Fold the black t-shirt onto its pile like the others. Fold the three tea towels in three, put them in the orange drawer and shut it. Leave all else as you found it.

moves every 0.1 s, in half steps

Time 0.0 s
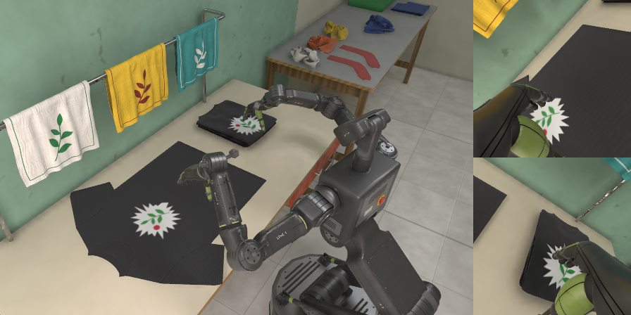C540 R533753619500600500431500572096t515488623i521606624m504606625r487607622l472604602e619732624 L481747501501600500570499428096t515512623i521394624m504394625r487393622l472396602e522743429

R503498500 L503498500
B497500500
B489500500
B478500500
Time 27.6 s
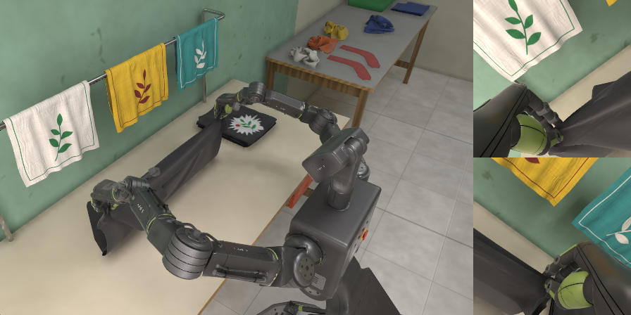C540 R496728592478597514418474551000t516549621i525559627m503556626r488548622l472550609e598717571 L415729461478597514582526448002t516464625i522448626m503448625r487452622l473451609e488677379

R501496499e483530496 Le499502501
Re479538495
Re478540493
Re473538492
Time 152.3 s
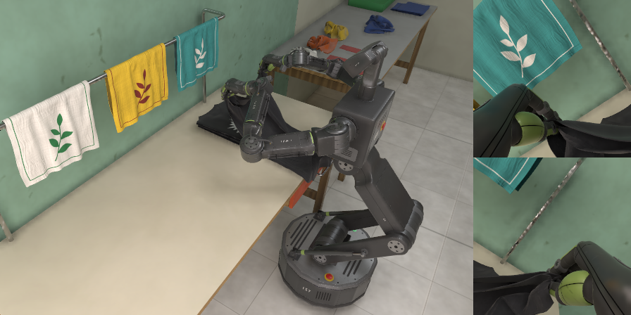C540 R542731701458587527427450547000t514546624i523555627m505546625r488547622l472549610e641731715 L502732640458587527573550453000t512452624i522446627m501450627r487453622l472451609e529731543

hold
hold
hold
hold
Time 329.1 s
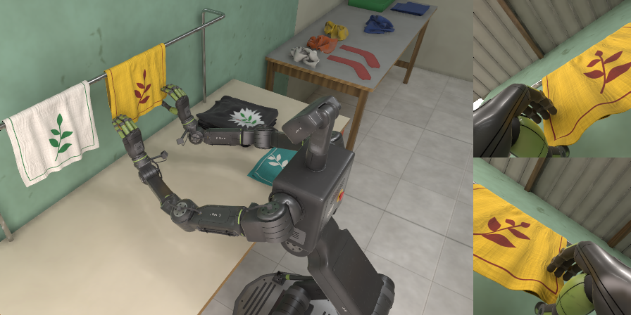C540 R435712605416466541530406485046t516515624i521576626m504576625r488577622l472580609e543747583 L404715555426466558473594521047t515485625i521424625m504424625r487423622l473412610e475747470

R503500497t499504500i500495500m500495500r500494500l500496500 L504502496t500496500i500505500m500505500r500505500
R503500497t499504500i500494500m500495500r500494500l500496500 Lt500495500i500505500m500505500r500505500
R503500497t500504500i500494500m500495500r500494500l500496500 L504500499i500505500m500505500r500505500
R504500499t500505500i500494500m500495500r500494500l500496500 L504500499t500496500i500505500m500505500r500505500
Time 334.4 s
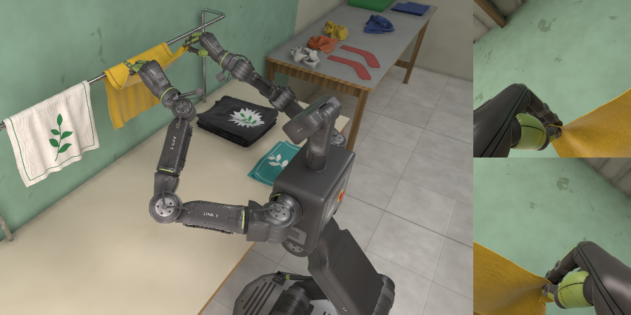C540 R465650588413526543477403511000t517541625i522551626m508550626r487547622l472549610e559711602 L432651536424526560520597484000t515458624i521449626m505451626r488453621l472412610e464711444

hold
L503498497
hold
hold
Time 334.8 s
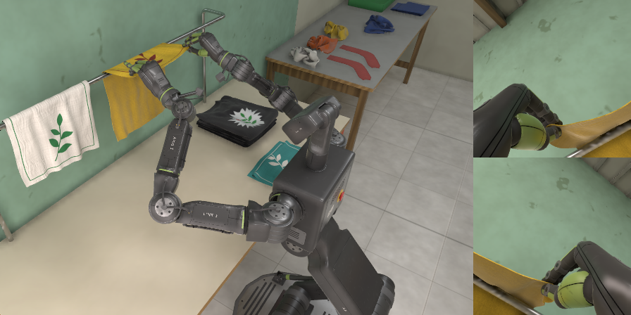C540 R465650588413526543477403511000t517541625i522551626m508550626r487547622l472549610e559711602 L432651536424526560520597484000t515458624i521449626m505451626r488453621l472412610e464711444

hold
hold
L501498499499500499500
hold
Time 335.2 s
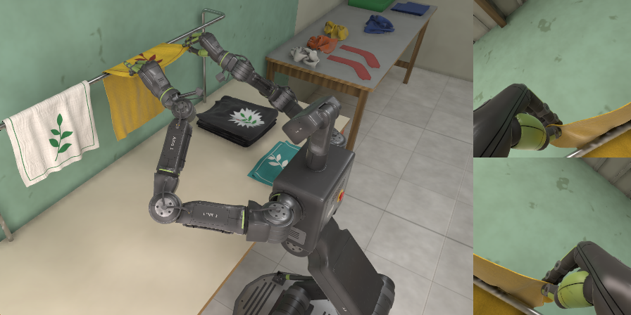C540 R465650588413526543477403511000t517541625i522551626m508550626r487547622l472549610e559711602 L432651536424526560520597484000t515458624i521449626m505451626r488453621l472412610e464711444

hold
hold
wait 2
B499500500
B492499500
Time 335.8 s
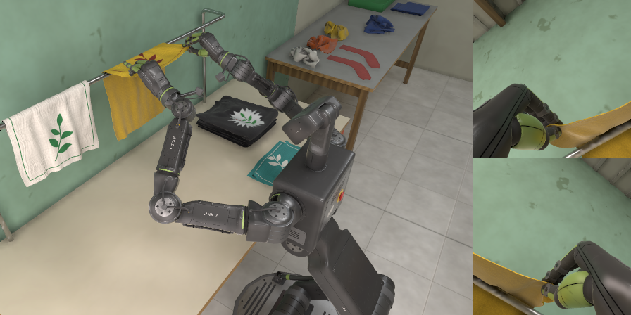C540 R465650588413526543477403511000t517541625i522551626m508550626r487547622l472549610e559711602 L432651536424526560521596483000t515457624i521449626m505451626r488453621l472412610e464710444

B482498499
B470498499
L517490492501500501500 B460497499
B451496499
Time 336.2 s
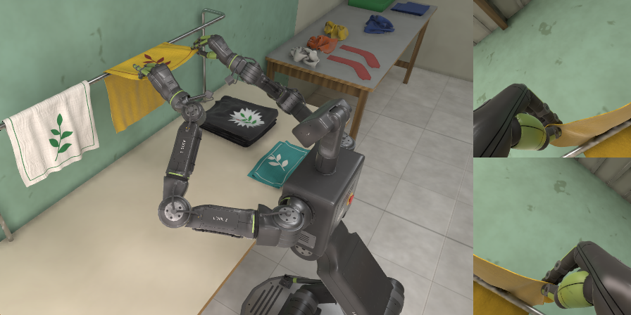C540 R476650583413526543477403511000t517541625i522551626m508550626r487547622l472549610e570711597 L443651531424526560521596484000t515457624i521449626m505451626r488453621l472412610e475710438

B444495498
B439495498
R499502501499500499500 B436495498
B436495498
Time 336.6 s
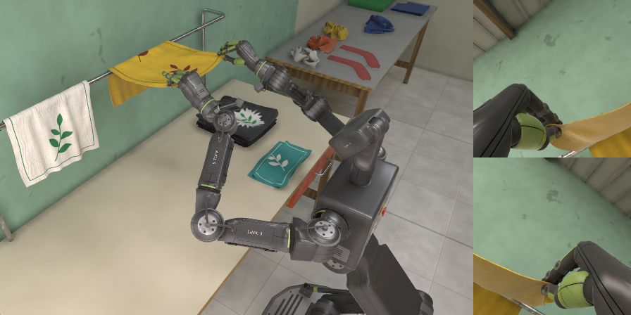C540 R501650572414526543477403511000t517541625i522551626m508550626r487547622l472549610e595711585 L468651519425526560520597484000t515457624i521449626m505451626r488453621l472412610e498710427

B437495498
B441495499
B445496499
R500498500 B452496499
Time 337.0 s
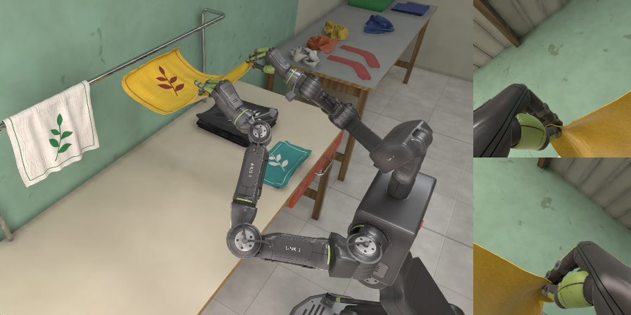C540 R525650560414526544477403512000t517541625i522551626m508550626r487547622l472549610e619711572 L492650508425526561520597484000t515457624i521449626m505451626r488453621l472412610e522711416

B461497499
B471498499
L496500501 B482499499
B492498500
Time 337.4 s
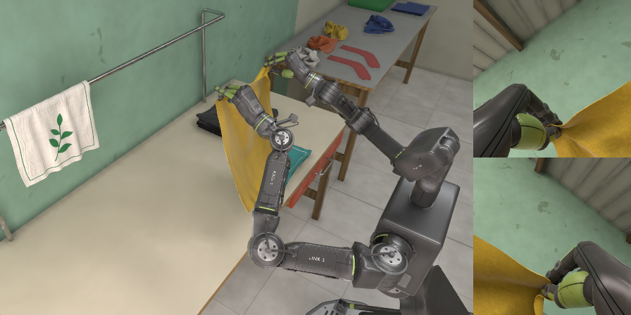C540 R538649553414526544477403512000t517541625i522551626m508550626r487547622l472549610e631711566 L504650501425526561520597483000t515457624i521449626m505451626r488453621l472412610e534711410

B499494500
B500486500
B499476500
B497466500
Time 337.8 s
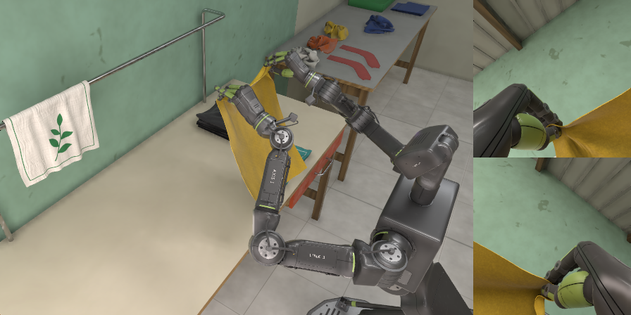C540 R539650558414527544476404511000t517541625i522551626m508550626r487547622l472549610e635711571 L505652506425527561521596484000t515457624i521449626m505451626r488453621l472412610e537711414

B496457499
B496450499
B496445500
B495442501
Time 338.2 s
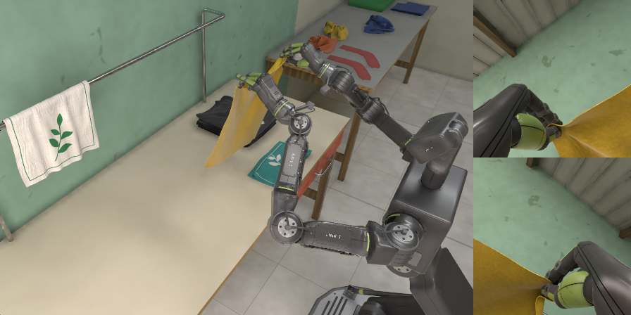C540 R554650576414526544477403512000t517541625i522551626m508550626r487547622l472549610e648711588 L520651524425526561520597483000t515457624i521449626m505451626r488453621l472412610e550710432

B495439500
B495438500
B495439500
B496442500
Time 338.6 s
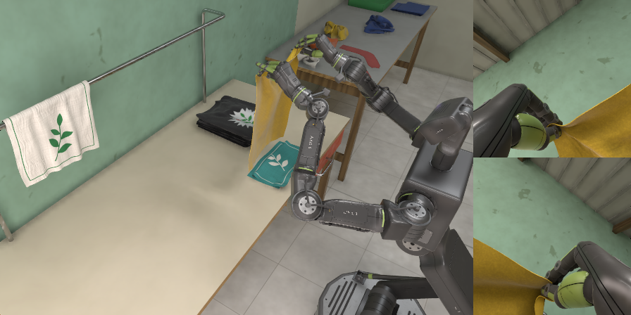C540 R570650598414526544477403512000t517541625i522551626m508550626r487547622l472549610e664711610 L536651546425526561520596483000t515457624i521449626m505451626r488453621l472412610e566711453

B496446499
B496451499
B497460500
B498468500
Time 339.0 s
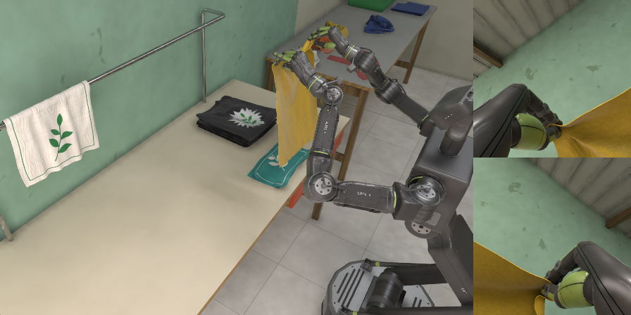C540 R584650616414526544477403512000t517541625i522551626m508550626r487547622l472549610e677711627 L550651564425526561520596483000t515457624i521449626m505451626r488453621l472412610e579711471

B498477500
B499487500
hold
hold
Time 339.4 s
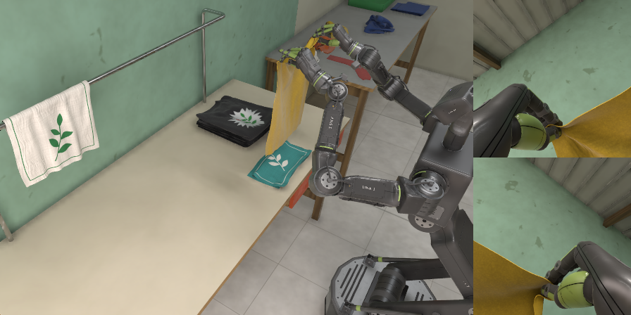C540 R587650621414526544477403512000t517541625i522551626m508550626r487547622l472549610e681711632 L553651569425526561520596483000t515457624i521449626m505451626r488453621l472412610e583711476

B500500500
hold
hold
hold
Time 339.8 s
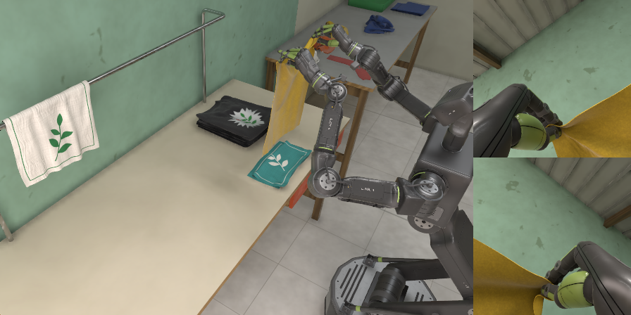C540 R587650620414526544477403512000t517541625i522551626m508550626r487547622l472549610e681711633 L553651569425526561520596483000t515457624i521449626m505451626r488453621l472412610e583711476

hold
hold
hold
hold
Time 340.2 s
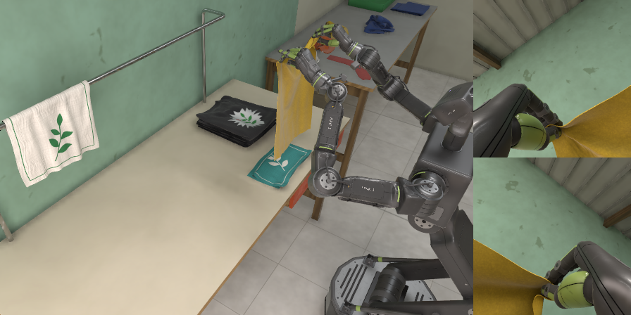C540 R587650621414526544477403512000t517541625i522551626m508550626r487547622l472549610e681711633 L553651569425526561520596483000t515457624i521449626m505451626r488453621l472412610e583711476

hold
hold
hold
hold
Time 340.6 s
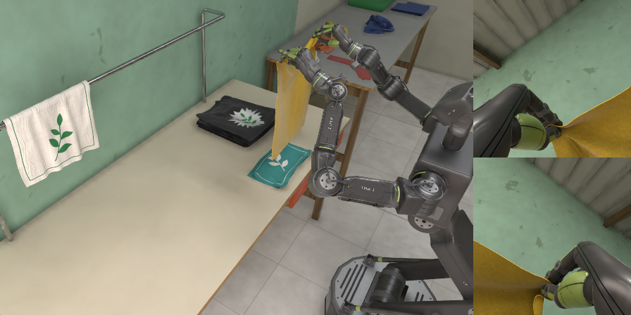C540 R587650621414526544477403512000t517541625i522551626m508550626r487547622l472549610e681711633 L553651569425526561520596483000t515457624i521449626m505451626r488453621l472412610e583711476

hold
hold
hold
hold
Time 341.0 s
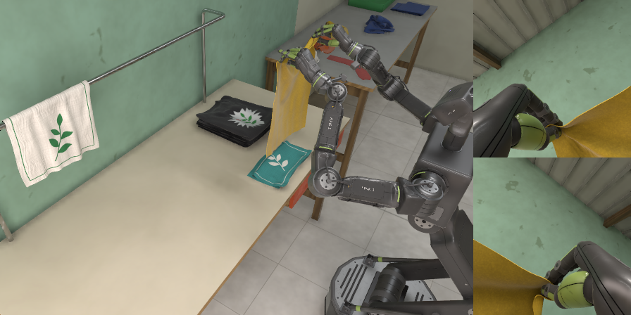C540 R587650621414526544477403512000t517541625i522551626m508550626r487547622l472549610e681711633 L553651569425526561520596483000t515457624i521449626m505451626r488453621l472412610e583711476

hold
hold
hold
hold
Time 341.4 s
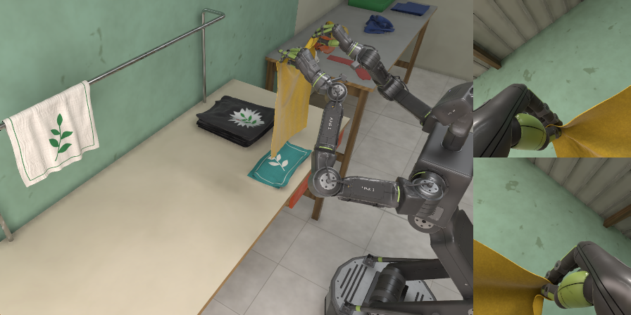C540 R587650621414526544477403512000t517541625i522551626m508550626r487547622l472549610e681711633 L553651569425526561520596483000t515457624i521449626m505451626r488453621l472412610e583711476

hold
hold
hold
hold
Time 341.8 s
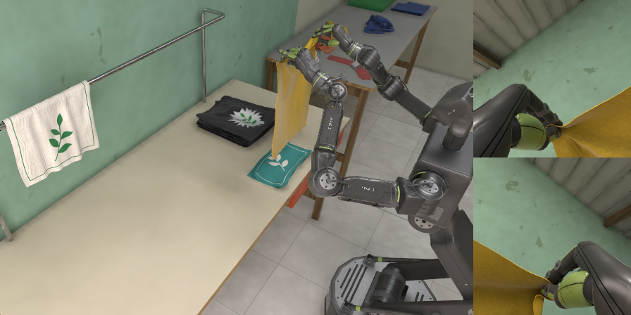C540 R587650621414526544477403512000t517541625i522551626m508550626r487547622l472549610e681711633 L553651569425526561520596483000t515457624i521449626m505451626r488453621l472412610e583711476

hold
hold
hold
hold
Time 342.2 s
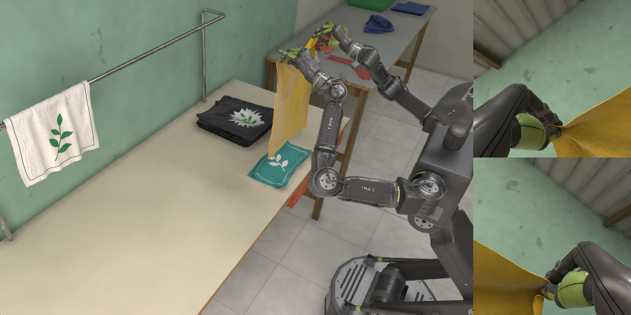C540 R587650621414526544477403512000t517541625i522551626m508550626r487547622l472549610e681711633 L553651569425526561520596483000t515457624i521449626m505451626r488453621l472412610e583711476

hold
hold
hold
hold
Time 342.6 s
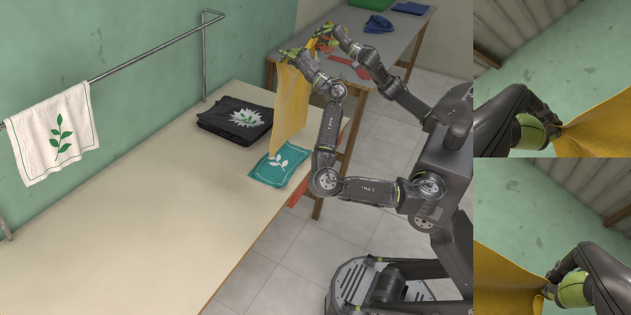C540 R587650621414526544477403512000t517541625i522551626m508550626r487547622l472549610e681711633 L553651569425526561520596483000t515457624i521449626m505451626r488453621l472412610e583711476

hold
hold
hold
hold
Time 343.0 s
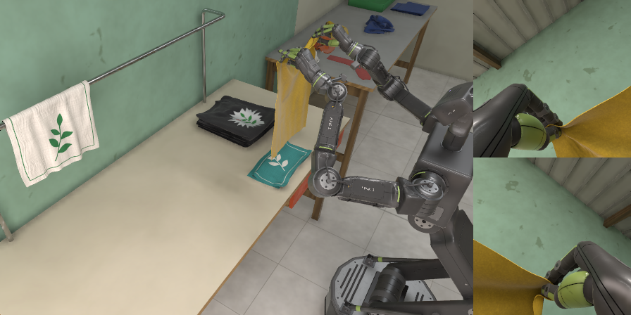C540 R587650621414526544477403512000t517541625i522551626m508550626r487547622l472549610e681711633 L553651569425526561520596483000t515457624i521449626m505451626r488453621l472412610e583711476

hold
hold
hold
R493502501499500499500 L494502500499500499500
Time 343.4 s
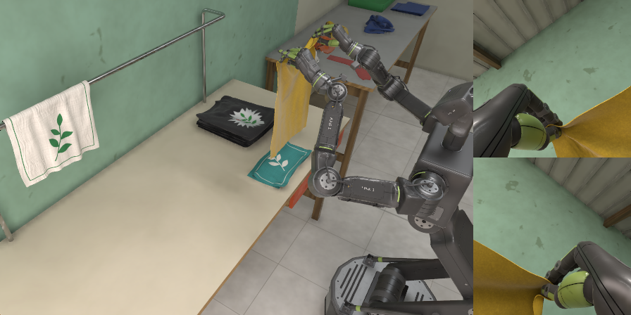C540 R587650621414526544477404512000t517541625i522551626m508550626r487547622l472549610e681711633 L553651569425526561520596483000t515457624i521449626m505451626r488453621l472412610e583711476

R483508505497498494500 L483508502496498496500
R471516510496498490500 L471516504493498490500
R465520515494498487500 L467520508492498488500
R464526517494498487500 L466524510491498490500
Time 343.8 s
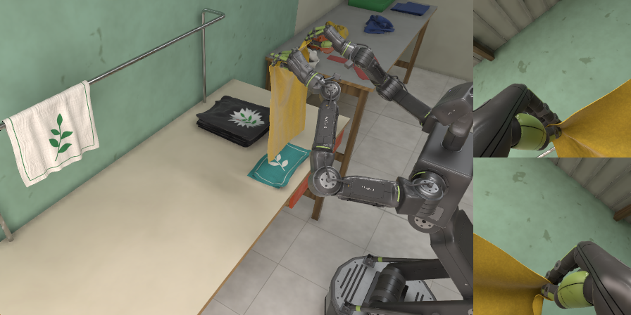C540 R580654623416535542469406515000t517541625i522551626m508550626r487547622l472549610e679710631 L546656570427535558528594479000t515457624i521449626m505451626r488453621l472412610e583710477

R467528514494498487500 L468528513491498490500
R471530516494500487500 L471530516492500488500
R472532517494500487500 L472532517492500488500
R474534516494500487500 L474534516491500490500
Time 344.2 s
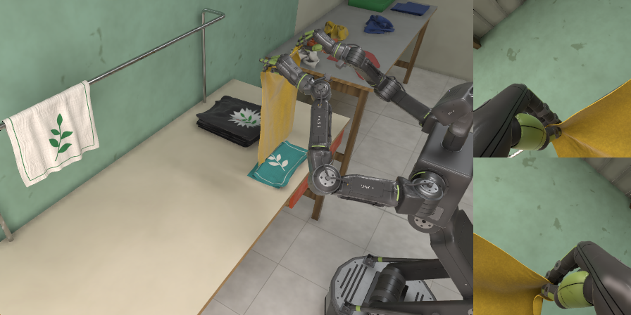C540 R573662627420545539459411520000t517541625i522551626m508550626r487547622l472549610e676711630 L539663574430545555535589473000t515457624i521449626m505451626r488453621l472412610e583711479

R478538515494500487500 L478536515491500490500
R485542511494500487500e500502500 L485540511491500487500e500500503
R496542504492500485500 L496542504491500487500
R512538495491500484500 L509538495488500487500
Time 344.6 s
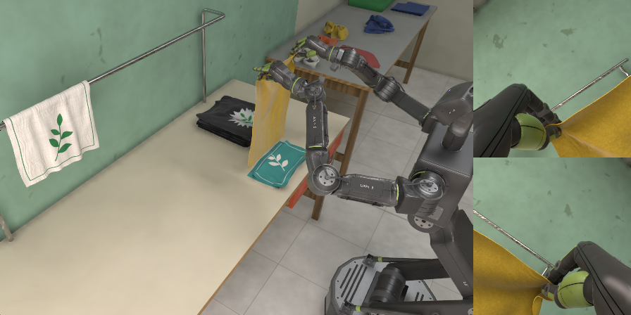C540 R570672629425556536450417524000t517541625i522551626m508550626r487547622l472549610e676711629 L536673576435555552544583466000t514457624i521449626m505451626r488453621l472412610e583711479

R522534485492500483500 L522536485487500485500
R533524480492500483500 L534524477488500484500
R539516475494500484500 L539516475489500485500
R539516475492500485500 L541516476489500488500
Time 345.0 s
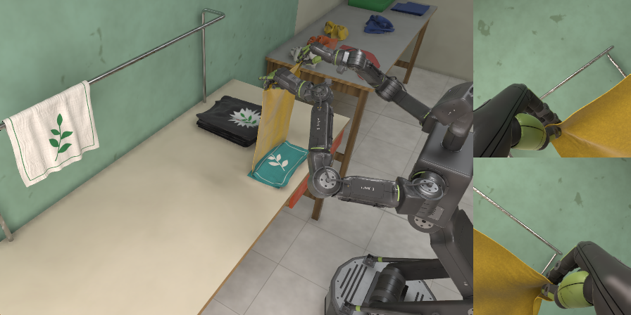C540 R577679624433566533440425529000t517541625i522551626m508550626r487547622l472549610e678711631 L544679571441566546552575459000t514457624i521449626m505451626r488453621l472412610e583711476

R536522478494500487500 L536524478491500490500
R533528480494500487500 L533528480492500488500
R531532480495500488500 L532532482492500488500
R532532482495500488500 L531532480492500491500e499504482
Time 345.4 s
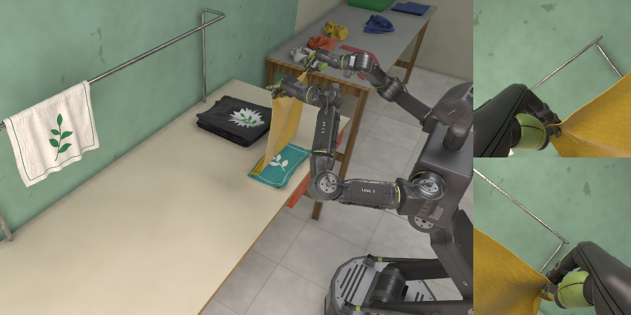C540 R584686620439573530434432532000t517541625i522551626m508550626r487547622l472549610e681712633 L551687567447574542558568455000t514457624i521449626m505451626r488453621l472412610e583712473

R533532480495500488500e515502508 L531532480492500491500e499502482
R532532479494500487500 L531532480491500490500
R532532479494500487500 L532532482492500488500
R531532480494500487500 L532532482492500488500
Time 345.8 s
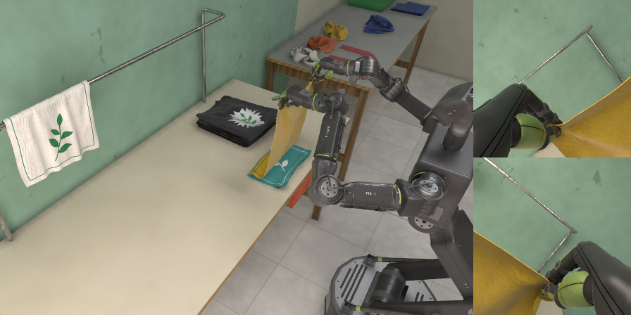C540 R591694616446580527428440535000t517541625i522551626m508550626r487547622l472549610e684714634 L558695562453580538563560451000t514457624i521449626m505451626r488453621l472412610e583713469

R531532480494500487500 L532532482491500490500
R531532480494500487500 L532534482489500488500
R532532482494500487500 L531534480491500487500
R532532482494500487500 L531534480492500488500
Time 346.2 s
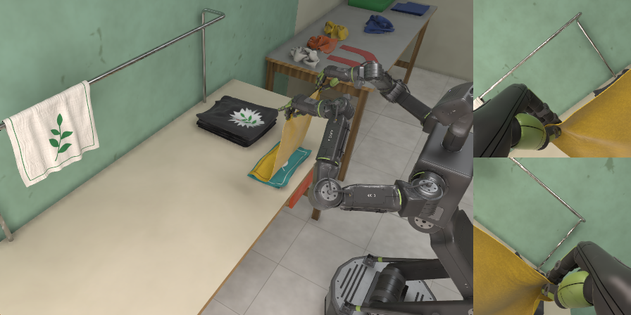C540 R598702612454586523423449538000t517541625i522551626m508550626r487547622l472549610e685715635 L564703558460586532568551447000t514457624i521448626m505451626r488453621l472412610e583715467

R529532482494500487500 L529530482491500490500
R523526484495500488500 L525524486492500491500
R517518489496500493500 L517518489493500493500
R510508493499500496500 L509508495
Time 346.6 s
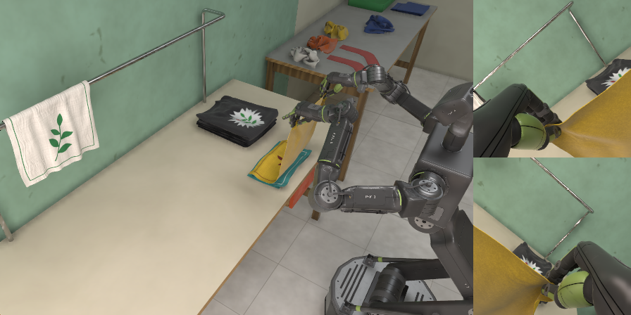C540 R602707609460590520420456539000t517541625i522552626m508550626r487547622l472549610e686717636 L569708555465590527571544445000t514456624i521448626m505451626r488453621l472412610e583716466

L504502499
hold
hold
R503496500
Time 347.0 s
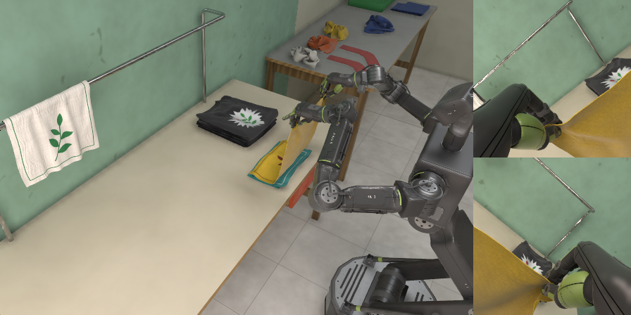C540 R603708608461590520419456539000t517541625i522552626m508550626r487547622l472549610e686717636 L569709555465590527571544445000t514456624i521448626m505451626r488453621l472412610e583716466

hold
hold
R500498500
hold
